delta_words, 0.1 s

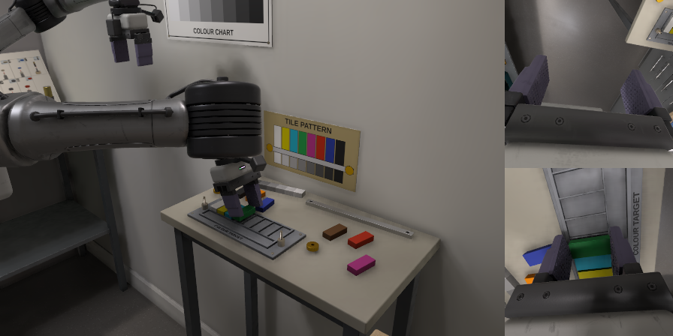R -27 423 779, 25 94 -24, -68 0 -73, 51. L -298 133 1017, 0 100 0, 73 0 -68, 94. Base. Camera 464, -1 39 92, 100 3 0

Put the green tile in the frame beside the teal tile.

R right 1 tipaway 0 close 11 L right 0
